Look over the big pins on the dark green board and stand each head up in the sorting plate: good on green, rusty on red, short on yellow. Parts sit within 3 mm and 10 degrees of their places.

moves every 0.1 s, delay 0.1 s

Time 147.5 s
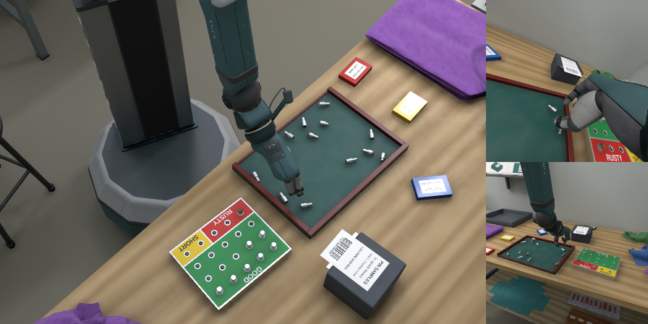C558 R525766408525597499541488409018t515524624i515570626m506544574e480635454

R534504569491466516500
R530506570490466515500
R526509571490465514500
R520513566491468512500
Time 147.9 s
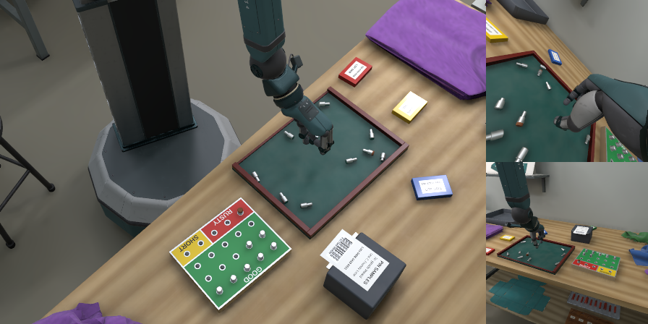C558 R538767434504600492580492440018t515524624i515570626m506543574e492632467

R514516556492473510500
R508515536495483506500
R504511516498492502500
R502506505
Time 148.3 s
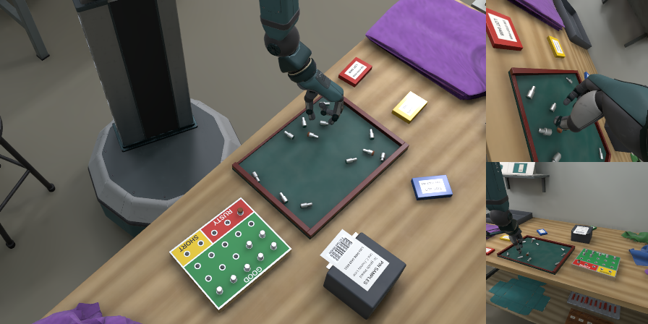C558 R543773455495598481597500474018t515524624i515570626m506543574e500634478

hold
hold
hold
R503504499
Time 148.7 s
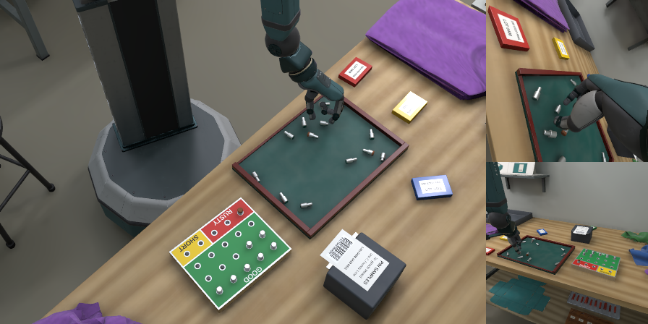C558 R543774456495598480597500476018t515524624i515570626m506543574e501636478

R506508499
R505510499
R502508500
R500505500
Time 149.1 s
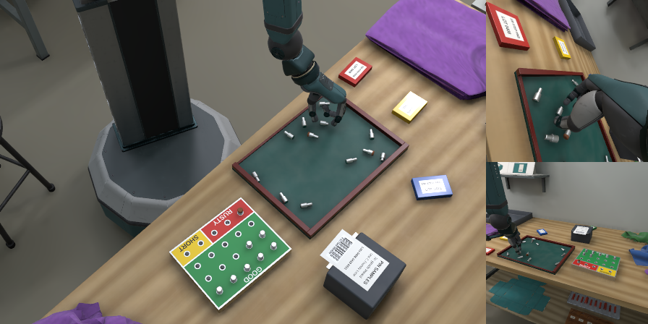C558 R545777456495598480597500476018t515524624i515570626m506543574e502639478

hold
hold
Rt500505500i500494500
hold
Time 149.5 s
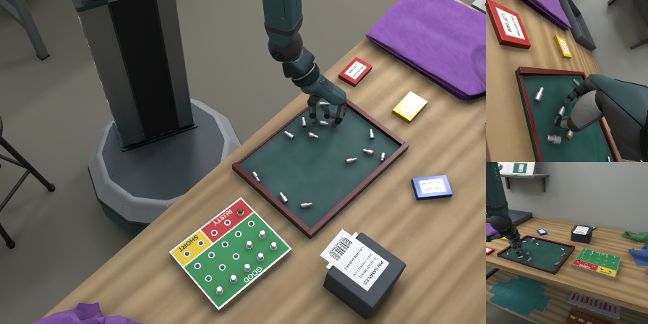C558 R545778455496598480597500476018t515524624i515570626m506543574e502640478

Ri500493500
Rt500504500i501493499
Rt500504500i501492499
Rt500504500i501495500
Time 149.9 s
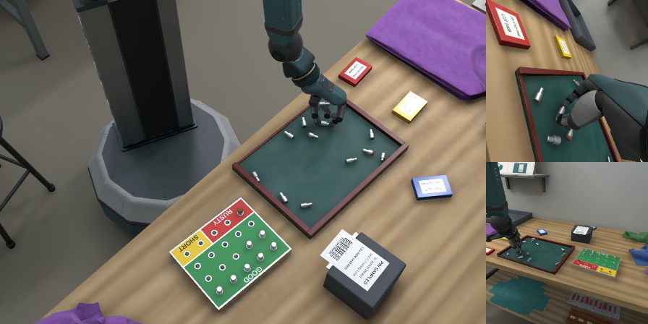C558 R545778455496598480597499476009t515529624i515563626m506543574e502640478

R500501500501501500500t500500499i500498500
R500501498506509499500t500500499m500500499
R499501497513518496500
R498501496519529492500i500499499
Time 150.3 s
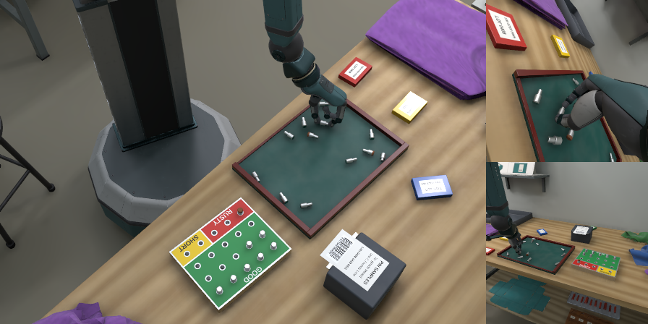C558 R546778455496599486595500469010t515528624i515562626m506543573e502640478

R497501495522536487500
R496501495522538483500
R495501497521538480500
R494502498519536475500
